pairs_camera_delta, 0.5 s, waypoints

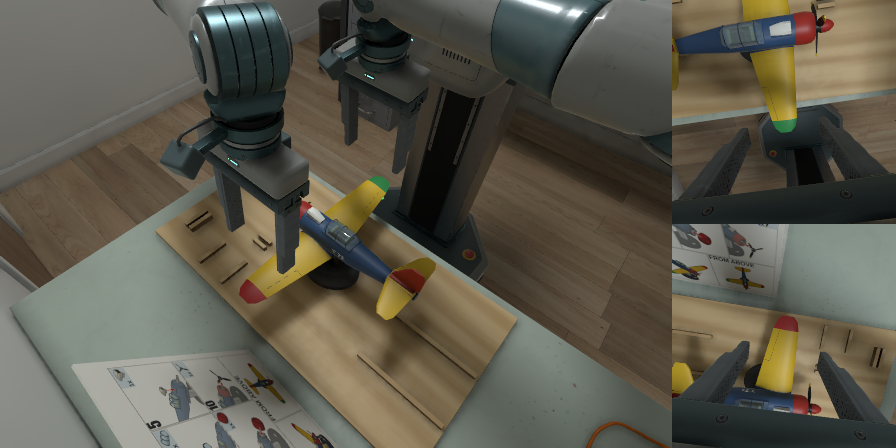R -103 23 523, -9 66 75, -75 -54 38, 90. L 64 -123 645, 2 57 82, -75 -54 39, 90. Base. Camera 1427, 2 -62 -79

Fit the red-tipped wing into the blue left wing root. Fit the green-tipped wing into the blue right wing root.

done
